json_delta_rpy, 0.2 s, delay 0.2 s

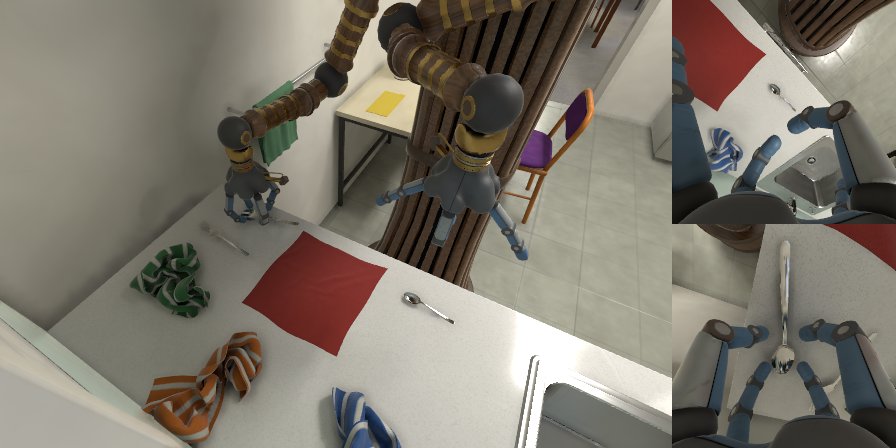R 512 -390 940, -1 1 -100, 96 -29 -1, 66, tips 0 -43 179, 43 0 179, 0 42 179, -42 0 179. L 439 151 1169, 0 0 -100, -99 -14 0, 20, tips 0 20 163, 146 0 157, 0 -19 163, -146 0 157. Camera 936 250 1701, -53 -40 -75, -61 79 0

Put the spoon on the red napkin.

{"right": {"position": {"x": 0.0, "y": 0.1, "z": -3.3}}}
